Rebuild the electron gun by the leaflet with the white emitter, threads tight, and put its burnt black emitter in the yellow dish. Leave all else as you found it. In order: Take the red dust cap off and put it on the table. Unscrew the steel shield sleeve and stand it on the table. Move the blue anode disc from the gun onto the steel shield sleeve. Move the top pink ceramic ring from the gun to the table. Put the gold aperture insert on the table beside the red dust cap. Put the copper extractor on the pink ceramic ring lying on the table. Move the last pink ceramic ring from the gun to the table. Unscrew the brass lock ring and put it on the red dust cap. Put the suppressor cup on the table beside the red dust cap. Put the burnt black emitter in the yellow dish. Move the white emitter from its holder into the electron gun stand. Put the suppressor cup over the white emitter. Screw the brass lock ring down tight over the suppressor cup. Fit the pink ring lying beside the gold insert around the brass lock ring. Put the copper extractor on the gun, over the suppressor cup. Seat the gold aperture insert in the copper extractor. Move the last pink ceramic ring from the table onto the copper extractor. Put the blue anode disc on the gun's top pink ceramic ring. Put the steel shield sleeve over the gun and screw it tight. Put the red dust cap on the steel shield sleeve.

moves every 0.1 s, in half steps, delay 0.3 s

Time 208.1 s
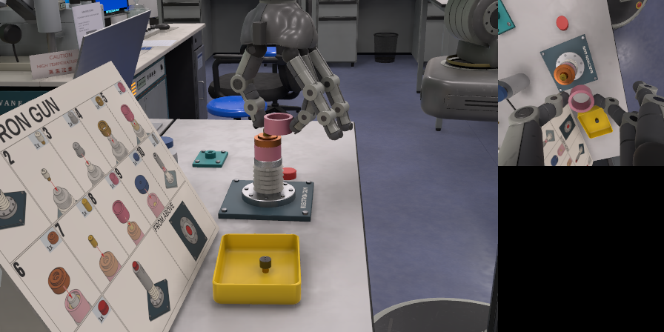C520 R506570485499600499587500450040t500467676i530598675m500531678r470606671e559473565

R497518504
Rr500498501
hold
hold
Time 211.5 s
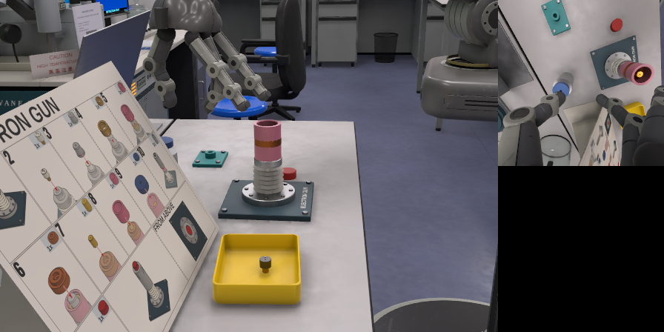C520 R468568501501600500587499450055t500460676i530625657m500538678r470623659e543489564

R494518501r500503498
R500504500
Rr500502498
R500500502500500500500
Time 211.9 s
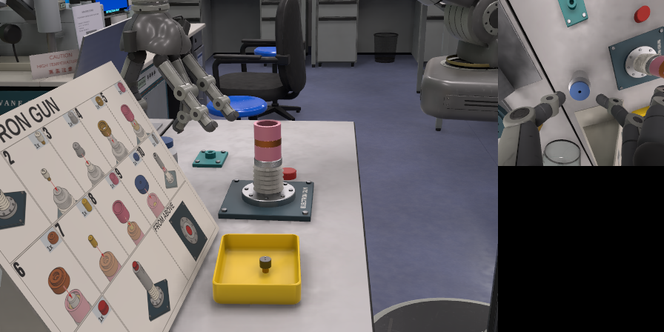C520 R457577503500600500587500450055t500460676i530624657m500538678r470622659e537500561

hold
R500502500
R500512500
R500524500
R500528500
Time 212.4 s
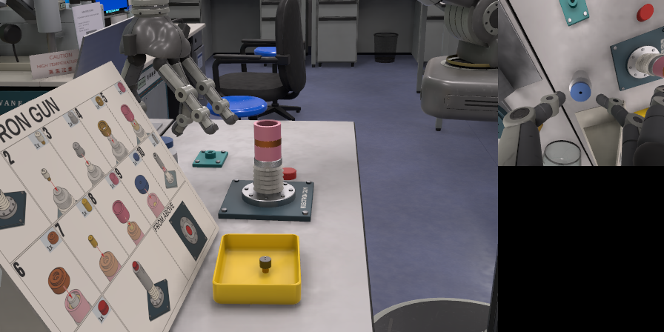C520 R457577503500600500587500450055t500460676i530624657m500538678r470625657e537500561

R500526500
R500520500
R502514500
R500508500
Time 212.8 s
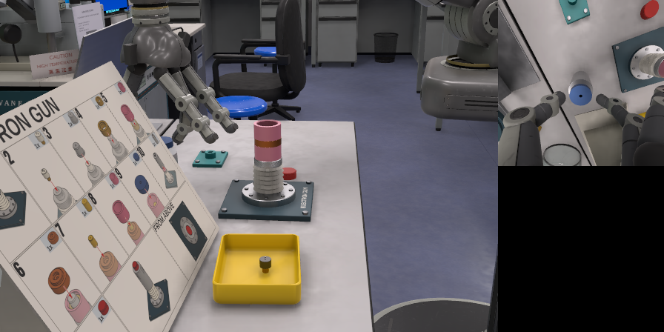C520 R457582503500600500586500450055t500460676i530624657m500538678r470625657e537501561

R500502500
hold
hold
Rt500505500m500495500
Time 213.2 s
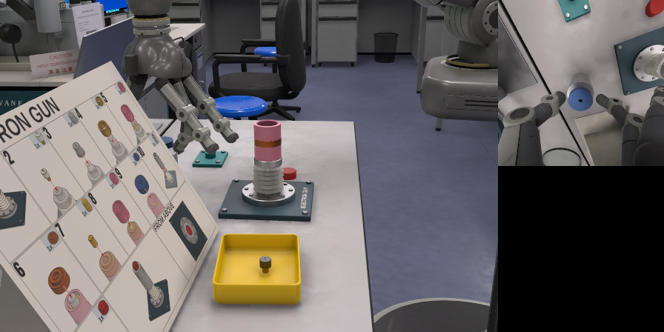C520 R457585503500600500586500450055t500460676i530624657m500538678r470625657e536502561

hold
Rt500505500m500495500
Rt500505500m500495500
Rt500505500m500495500
Rt500505500m500495500
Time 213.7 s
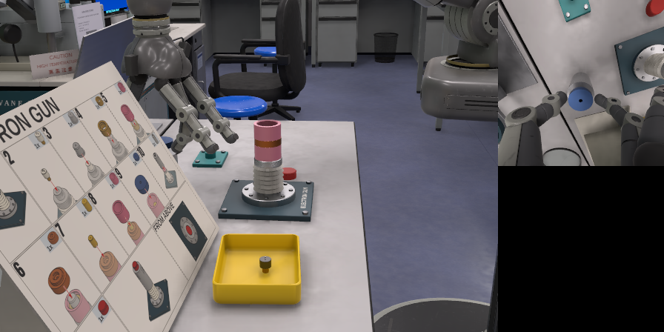C520 R457585503500600500587500450048t500463676i530624657m500534678r470625657e536502561

Rt500501500m500499500
Rt500504499i500499501m500494499r500497502
Rt500506498i500495505m500490497r500493506
Rt500507498i500491508m500489497r500493506
R500490500t500508498m500489497r500492506
R500476500i500492506r500492506
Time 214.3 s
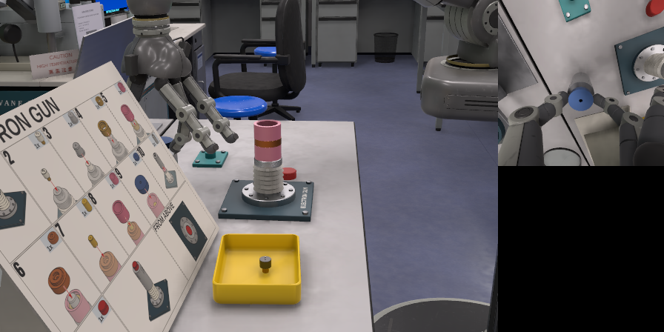C520 R457585503500600500587500450042t500466676i530624657m500531678r470624657e536502561

R510454500i500492506r500492506e507482505
R529436497i500492506m500489497r500492505
R550432493i500493505r500492505
R574442485i500497502r500492505
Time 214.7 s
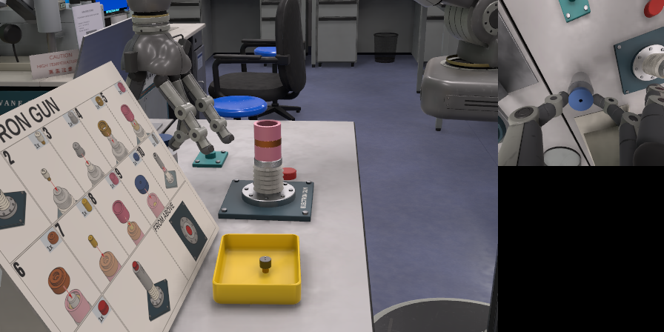C520 R457583503500600500587500450040t500467676i530615665m500530678r470615665e536502561

R588456483r500492505
R595466482r500492504
R597476482
R597486482
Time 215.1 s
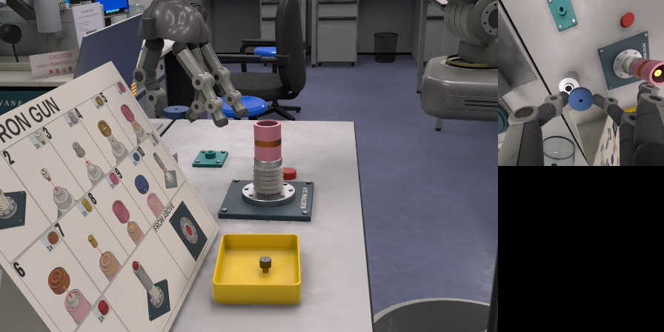C520 R467570501499600500587500450040t500467676i530607671m500530678r470605671e543490565

R592498484r500497501
R584510484
R563520489
R536526492
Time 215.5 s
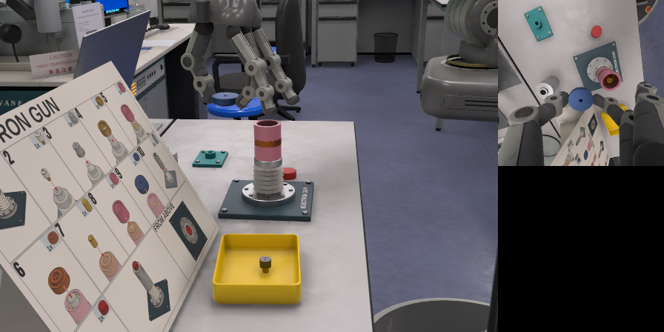C520 R489565497499600500586501450040t500467676i530606672m500530678r470597675e555476569

R513522498
hold
R500500500
hold
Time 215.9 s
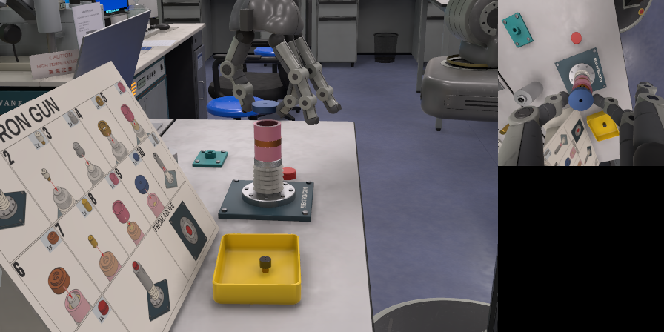C520 R503569495499600500587501450040t500467676i530606672m500530678r470595676e560471570

hold
R500502500
R500504500
R500508500
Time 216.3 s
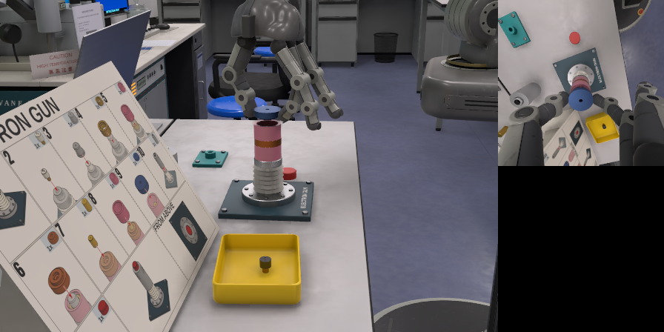C520 R503570494500600500587500450040t500467676i530605672m500530678r470595676e560471570

R500512500
R500512502
R500510502
R502506500
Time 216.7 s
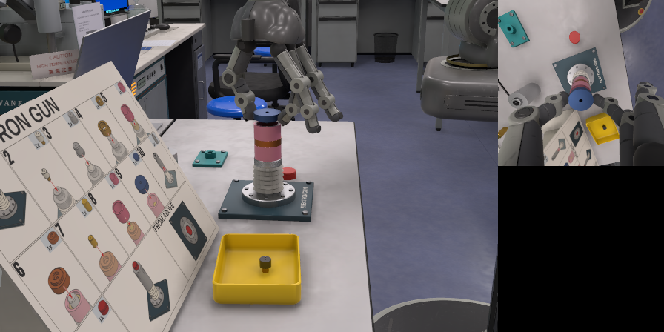C520 R503572494500600500587500450040t500467676i530605672m500530678r470595676e559472570

hold
hold
R500500500
Rt500506499i500502499m500492498
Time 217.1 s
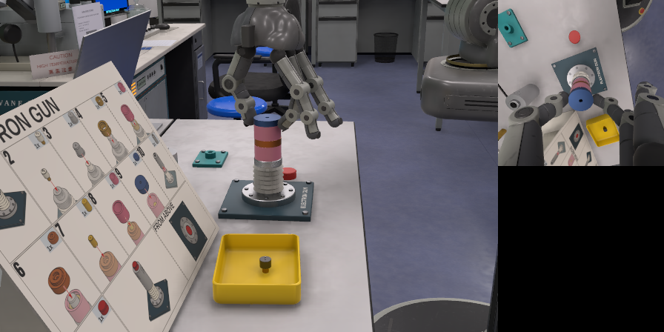C520 R503574494500600500587500450040t500467676i530605672m500530678r470595676e559472570

Rt500502500i500501500m500497500
Rt500499500m500501500
Rt500498500m500502500
R500498500t500497500i500499500m500503500
R500484500t500496500m500504500
R498466502t500489500i500508495m500511500r500514493
R483450505i500517488r500520489
R462444510i500516489r500520488
R430460514i500510493r500515489
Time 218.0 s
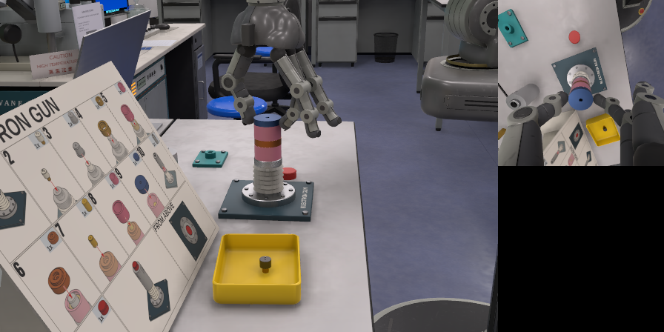C520 R503572494500600500587500450046t500464676i530602674m500533678r470595676e559472570

R403484518i500511491r500511491
R393508520i500509492
R395522520i500506495r500504496
R399534521i500503497r500502498
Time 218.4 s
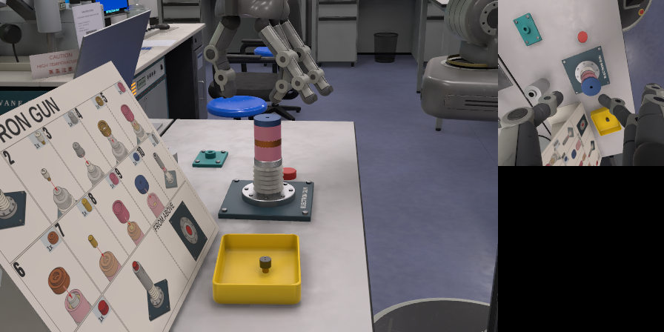C520 R494562496500600500587500450065t500455676i530615665m500543678r470616664e558473570

R405544520i500502498
R418558516r500501499
R437564513
R464556506
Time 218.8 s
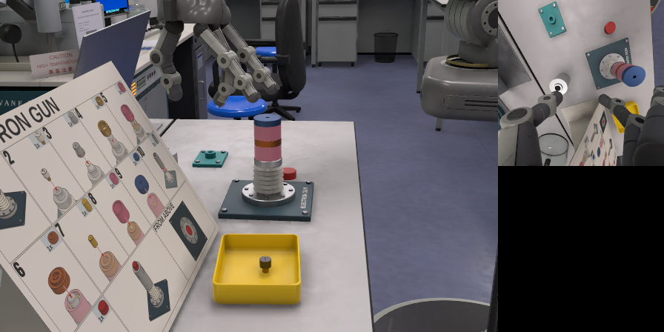C520 R471565501501600500587499450065t500454676i530624658m500543678r470623658e545487565

R483542503
R496522501
hold
hold
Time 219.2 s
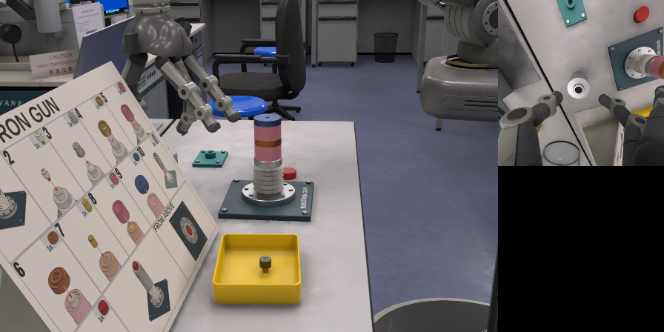C520 R458578503501600500587499450065t500454676i530625657m500543678r470624657e537500561

hold
R500516500
R500534500e490512508
R500544500
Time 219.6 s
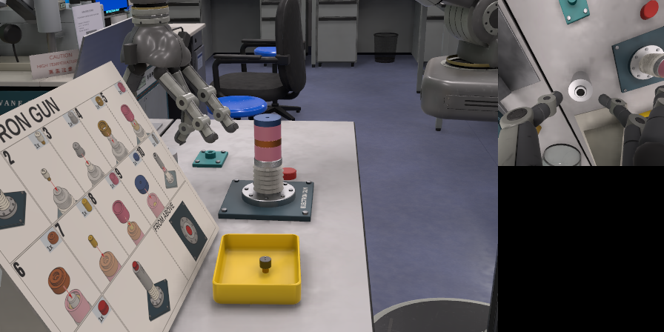C520 R457581503500600500587500450065t500454676i530625657m500543678r470624657e537501561

R500542502
R500532500
R500522500
hold
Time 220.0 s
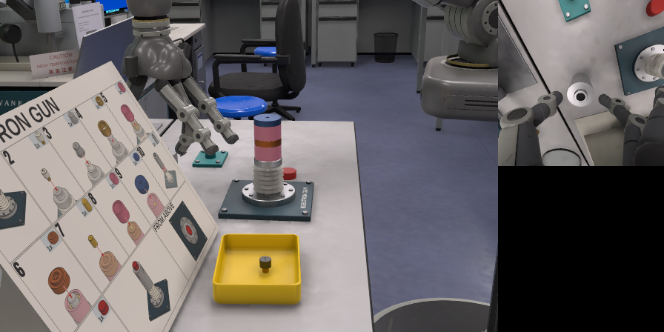C520 R457587503500600500587500450065t500454676i530625657m500543678r470624657e535503562

hold
hold
R500500500
Rt500504500m500496500
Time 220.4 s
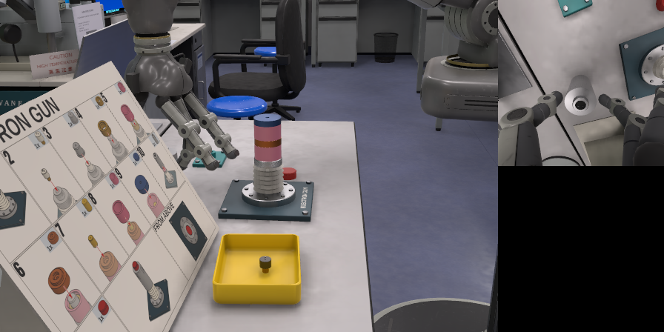C520 R457592503500600500587500450065t500454676i530625657m500543678r470624657e534505562

Rt500505500m500495500
Rt500505500m500495500
Rt500505500m500495500
Rt500505500m500495500
Rt500506500m500495500
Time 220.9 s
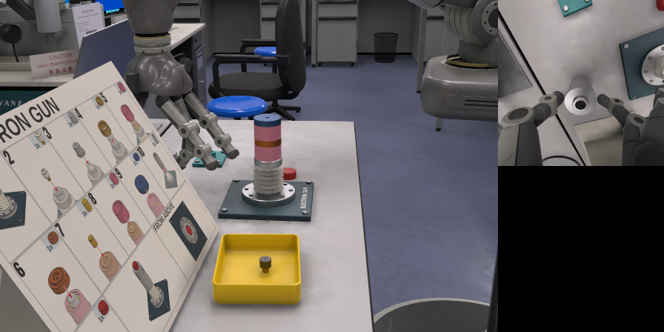C520 R457592503500600500587500450059t500457676i530625657m500540678r470624657e534505562

Rt500506500m500495500
Rt500504499i500499501m500493499r500499501
Rt500511497i500493506m500482495r500497503
Rt500518494m500471490r500494505
R500496500t500520494i500492506m500470490r500492506
R500482500t500521494i500492506m500469490r500492506
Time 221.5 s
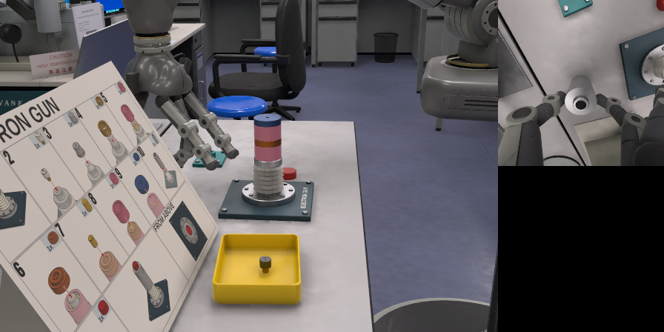C520 R457592503500600500587500450050t500462677i530625657m500536679r470624657e534505562

R502462500i500492506r500492506
R510434500500496500500i500492505r500492505
R521412498500490500500i500492505r500492505
R534404494500484500500i500492505r500492505
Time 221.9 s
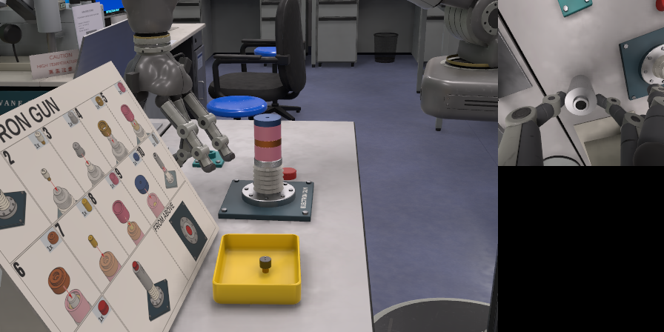C520 R457591503500600500587500450048t500463676i530616664m500534678r470617663e534505562

R548406492500478500500i500492505r500493504
R561414490500472500500i500492505r500493504
R569422488500468498500i500493503r500493504
R576432485502464498500
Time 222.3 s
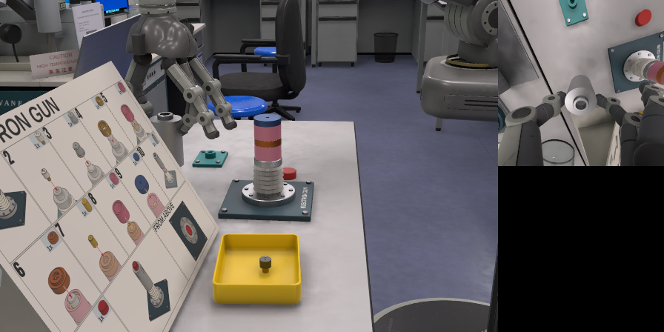C520 R461575502500600500590500456048t500463676i530606670m500534678r470607669e539496563

R582438484502460498500i500497501r500495503
R590446483500458498500i500498501r500495503e544450524
R594456484500458498500
R588474485500460498500
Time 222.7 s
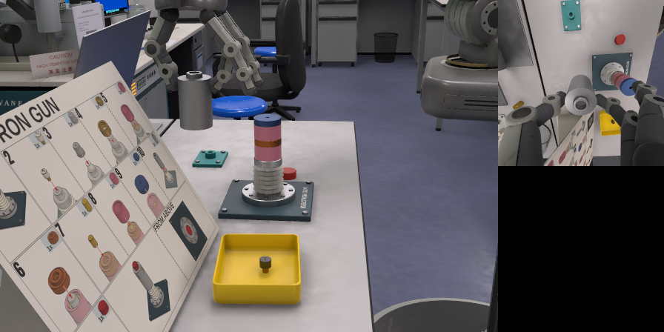C520 R476558500499600500598501480048t500463676i530597675m500534678r470599674e549482567

R580492484500462498500
R553510489500474498500
R527518497500488498500
R510514500
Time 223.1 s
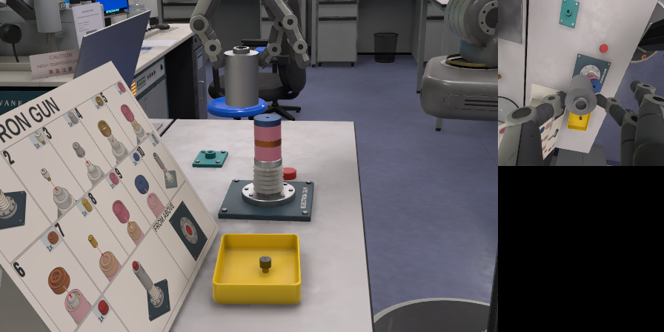C520 R495549496499600500599501511048t500463676i530595676m500534678r470595676e559471572

hold
hold
hold
R500502500
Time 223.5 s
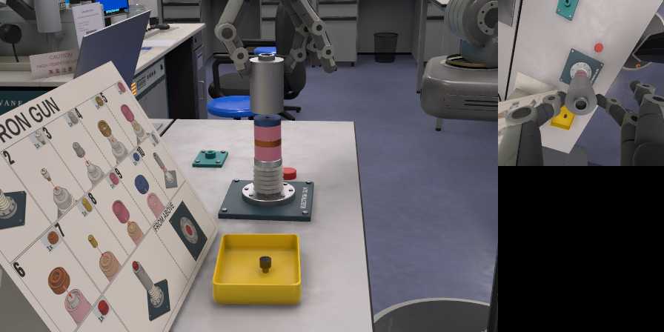C520 R503552495500600500597500524048t500463676i530595676m500534678r470594677e562469573

R500506500
R500510500
R500514500
R500518500
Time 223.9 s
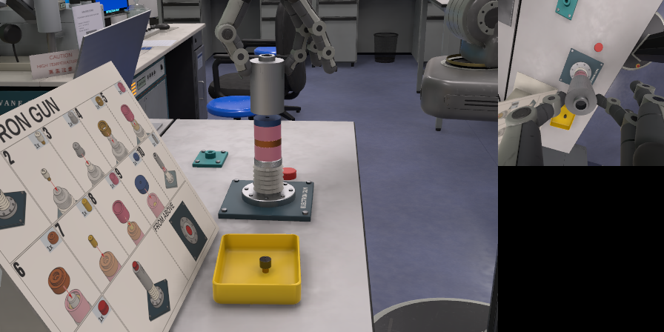C520 R503552495500600500597500524048t500463676i530595676m500534678r470594677e562469573

R500522500
R502528500
R502534500
R500534500
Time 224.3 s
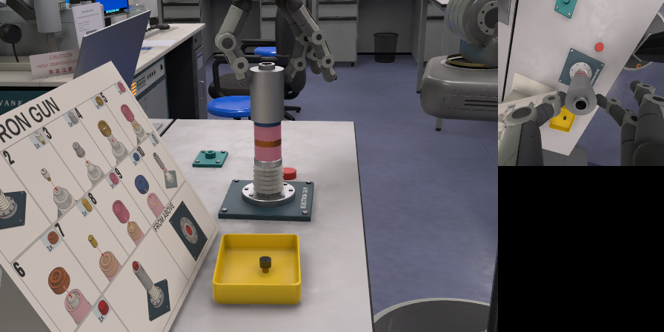C520 R503556495500600500597500524048t500463676i530595676m500534678r470594677e561470573

R500536502
R502536502
R502532500
R500526500
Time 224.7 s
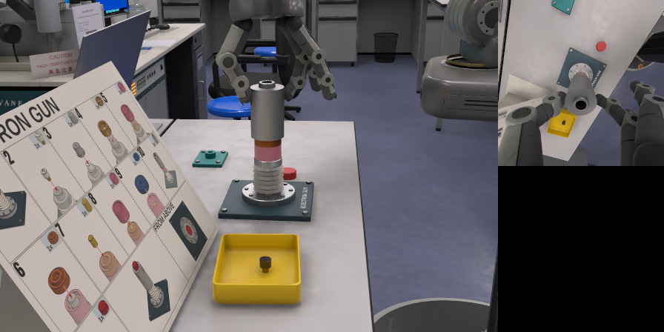C520 R503564494500600500597500524048t500463676i530595676m500534678r470594677e558472573

R500518500
hold
R502498502
hold
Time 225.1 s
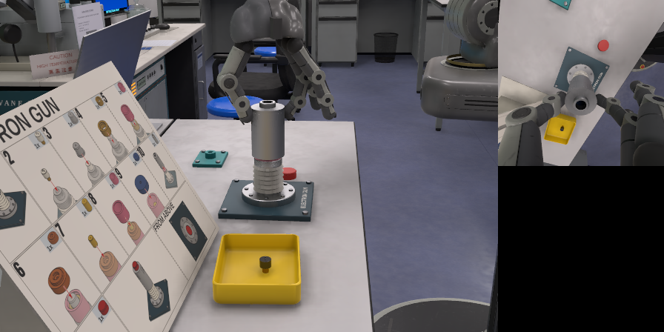C520 R503572494500600500597500524048t500463676i530595676m500534678r470594677e556474573

hold
R500498500500542500500
R500498500500584502500
R500498500500598502500
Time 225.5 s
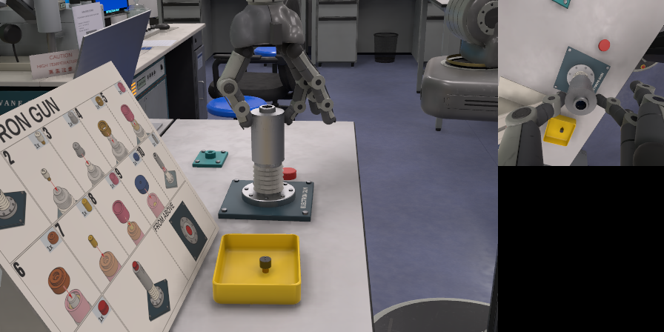C520 R503573494500600500597500524048t500463676i530595676m500534678r470594677e556474573

R500498500500600500500
R500498500500600500500
R500498500500598502500
R500498500500598502500
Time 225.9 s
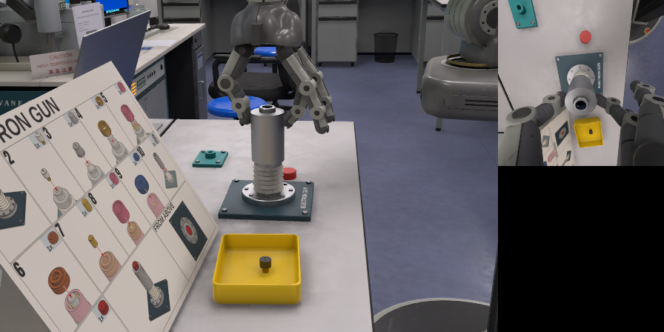C520 R503573494500600500593500464048t500463676i530595676m500534678r470594677e558472570

R498498500500600500500
R498498500500600500500
R498498502500600500500
R498498502500598500500
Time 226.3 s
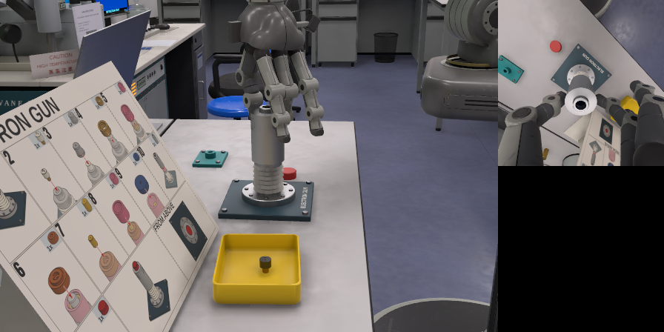C520 R503573494500600500542500409048t500463676i530595676m500534678r470594677e562470567

R498498502500598500500
R500498502500600500500
R500498502500602500500
R498498502502602500500
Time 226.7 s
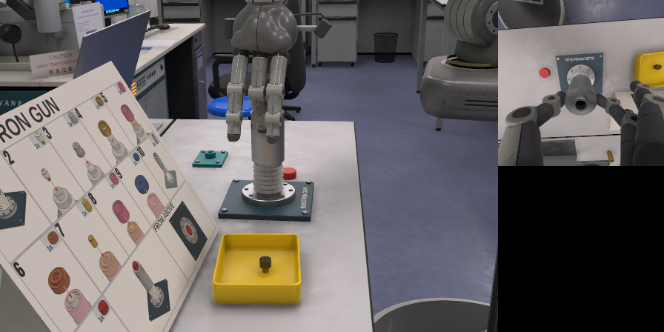C520 R503573494500600500466500406047t500463676i530595676m500534678r470594677e565469563

R500498502502602500500
R500498502500600500500
R500498502500600500500
R500498502500600500500
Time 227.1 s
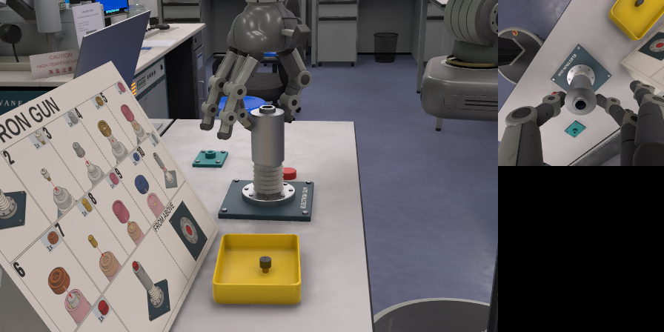C520 R503573495500600500409500458047t500463676i530595676m500534678r470594677e568468559

R500498502500600500500
R500498502500602500500
R500498502500602500500
R500498502500602500500
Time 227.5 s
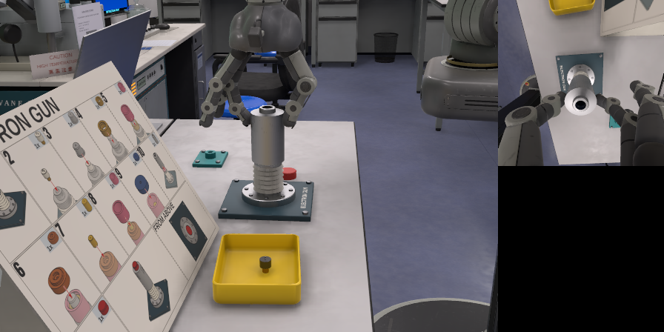C520 R503573495500600500406500534047t500463676i530595676m500534678r470594677e571467556

R500498502500604500500
R500498502500604500500
R500498502500604500500
R500498502500604500500
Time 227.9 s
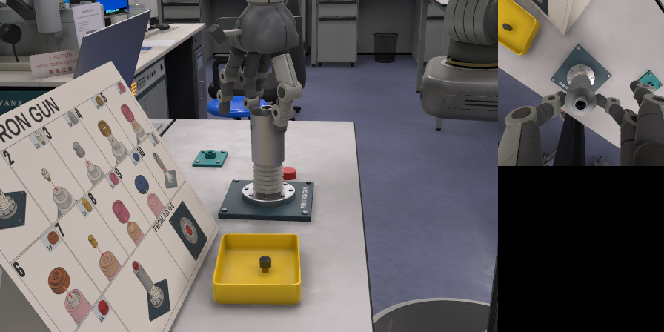C520 R503573495500600500458500591047t500463676i530595676m500534678r470594677e574467552

R500498500500600500500
R500498500500564500500
R500498502500522500500
hold
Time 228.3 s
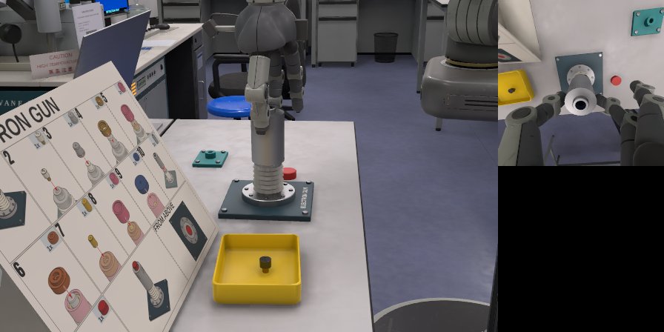C520 R503573495500600500537500593047t500463676i530595676m500534678r470594677e578467548

hold
R500500502500500500500t500511497m500482495
Rt500501500m500498500
Rt500499500m500501500
R500498502500492500500t500498500m500502500
R500500502500456500500t500497500m500503500
R500500502500416500500t500494500i500507497m500506500r500507497
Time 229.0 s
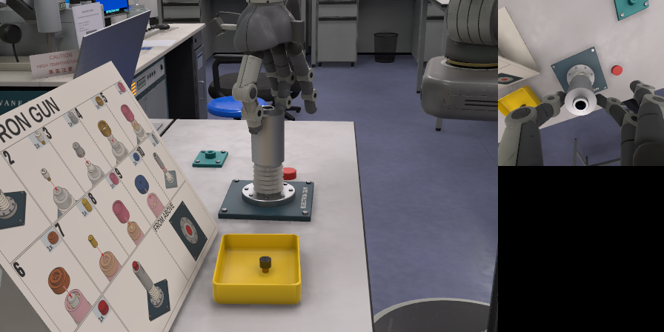C520 R503573495500600500554500584050t500462676i530595676m500535678r470594677e578467546

R500500502500398500500t500494500i500517491r500517491
R500500500500394500500i500522486r500523486
R500500500498396500500t500499500i500519487r500520487
R500500500498396500500i500514490r500512491
